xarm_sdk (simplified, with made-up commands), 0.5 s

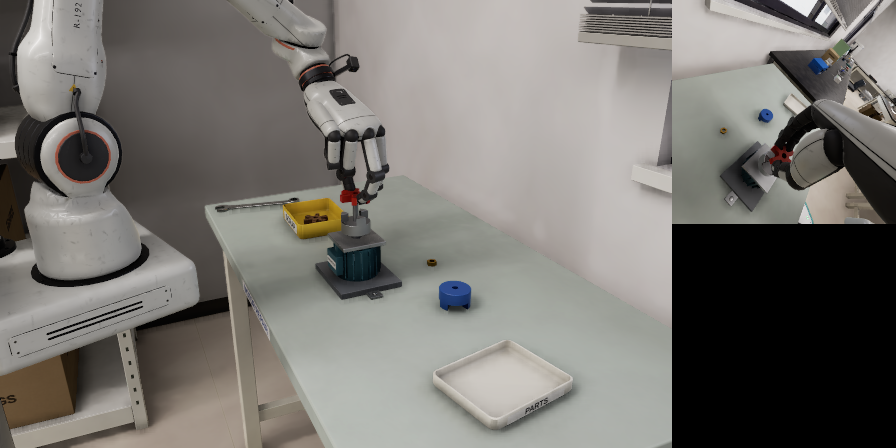R 503 -113 975, -1 0 -100, -2 -100 0, 23, tips 21 46 176, 33 88 177, 9 94 178, -14 61 79, -31 60 72. Camera -153 -892 1314, 57 73 -37, 78 -62 -4
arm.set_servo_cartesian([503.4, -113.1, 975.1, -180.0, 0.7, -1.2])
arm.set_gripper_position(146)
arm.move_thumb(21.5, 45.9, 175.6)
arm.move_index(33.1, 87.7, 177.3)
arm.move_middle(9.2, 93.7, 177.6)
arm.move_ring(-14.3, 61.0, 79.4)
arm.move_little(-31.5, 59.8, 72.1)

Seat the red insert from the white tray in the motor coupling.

arm.set_servo_cartesian([503.9, -112.8, 969.5, -179.9, 0.6, -1.2])
arm.set_gripper_position(56)
arm.move_thumb(23.7, 80.9, 161.6)
arm.move_index(31.2, 75.0, 173.2)
arm.move_middle(7.6, 71.1, 168.5)
arm.move_ring(-14.5, 61.3, 79.2)
arm.move_little(-30.9, 59.8, 71.9)
